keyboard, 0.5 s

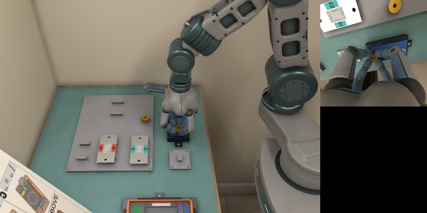R 52 709 677, 0 100 0, 85 0 53, 20, tips 0 -19 156, 19 0 157, 0 20 157, -20 0 157. Base. Camera 761, 0 68 74, 100 1 0

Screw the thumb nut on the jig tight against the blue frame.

> z5 thumb 0 -13 5 index 20 0 9 middle -1 19 8 ring -20 0 8
